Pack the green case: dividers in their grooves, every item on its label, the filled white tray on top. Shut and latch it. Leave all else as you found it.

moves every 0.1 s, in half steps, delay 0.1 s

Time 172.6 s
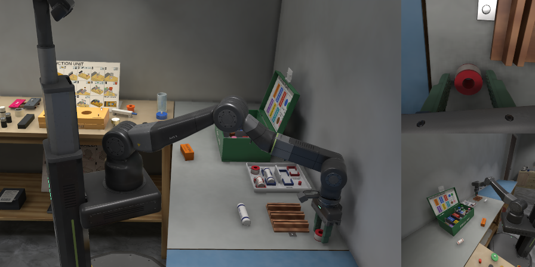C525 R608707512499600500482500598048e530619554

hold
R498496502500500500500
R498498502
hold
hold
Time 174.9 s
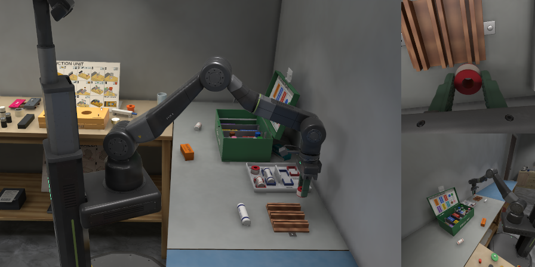C525 R596688552500600500502500600035e515589578

R470502605500516500500
R470502605502514500500
R469502603502514500500
R469502603500516500500
R473502603500516500500
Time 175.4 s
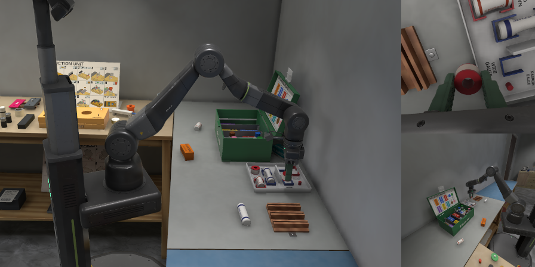C525 R589689577500600500515500599035e510584589

R491504602500520500500
R515504589502524500500
R552506544502524500500
R581506496500524500500
R590514463500520498500
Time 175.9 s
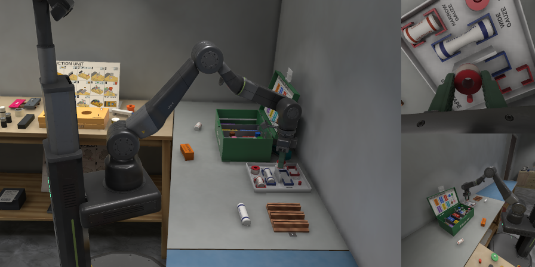C525 R591690600500600500534500594035e511586600

R581522457500514498500
R551532471500508498500
R520536489
R502522498
R496506499500500500500
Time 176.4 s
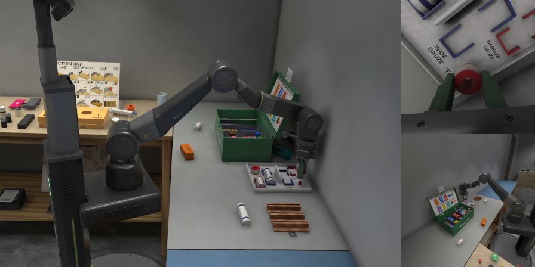C525 R609698593500600500544500590035e524601597

hold
hold
R500508502
R498518502
R498524502
